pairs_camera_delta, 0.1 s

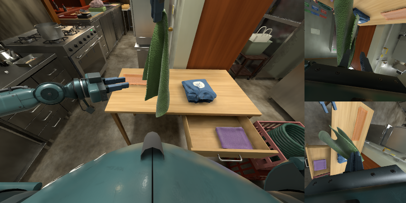R 11 -223 259, 1 11 99, -42 -90 10, 3. L -110 -74 394, 85 -24 47, -50 -64 58, 30. Base. Head 0 49. Camera 1346, 0 -66 -75

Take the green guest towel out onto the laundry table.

R: position x=+0 y=+0 z=+0 rotation rx=+0.1 ry=+0.0 rz=+0.1 grip=-1 | L: position x=+12 y=-3 z=+4 rotation rx=+0.4 ry=+0.1 rz=-1.4 | base forward=+0 left=+0 turn_left=+0.0 | head pan=+0.1 tilt=+0.0
